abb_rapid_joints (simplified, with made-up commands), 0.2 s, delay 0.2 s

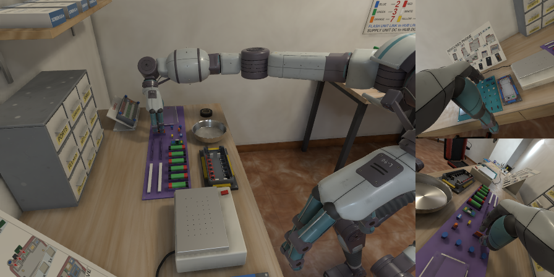R joints 116 52 -80 36 126 -91 -97, 831 -593 46, 2 7 -100, 18 98 8, 10, tips 21 43 153, 33 73 155, 9 73 154. L joints 118 55 -58 127 66 -98 63, 666 189 270, 0 0 -100, -100 0 0, 119, tips 22 14 152, 30 -130 154, 6 -130 154. Torso joints 292. Base. Camera 925 360 621, -26 -79 -56, -95 31 0
T_ROB_R: MoveAbsJ [115.6,52.3,-79.9,36.4,125.8,-90.8,-96.7], v10, fine, tool0;
T_ROB_R: g_MoveTo 9.9;
T_ROB_R: Set_thumb [21.1,42.8,153.4];
T_ROB_R: Set_index [33.1,73.3,154.7];
T_ROB_R: Set_middle [8.7,72.8,154.1];
T_ROB_L: MoveAbsJ [117.5,55.0,-58.4,126.6,66.2,-98.2,62.9], v10, fine, tool0;
T_ROB_L: g_MoveTo 119.0;
T_ROB_L: Set_thumb [21.5,13.6,151.9];
T_ROB_L: Set_index [29.9,-129.6,153.6];
T_ROB_L: Set_middle [5.8,-130.1,154.5];
Set_torso [292.3];
Set_base [0.0,0.0,0.0];

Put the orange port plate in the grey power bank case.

T_ROB_R: MoveAbsJ [116.7,52.3,-83.4,36.3,128.3,-90.0,-97.5], v80, fine, tool0;
T_ROB_R: g_MoveTo 10.2;
T_ROB_R: Set_thumb [21.3,42.7,153.4];
T_ROB_R: Set_index [33.1,73.3,154.8];
T_ROB_R: Set_middle [8.7,73.4,154.1];
T_ROB_L: MoveAbsJ [117.7,54.9,-58.3,126.6,66.4,-98.4,62.9], v10, fine, tool0;
Set_torso [290.7];
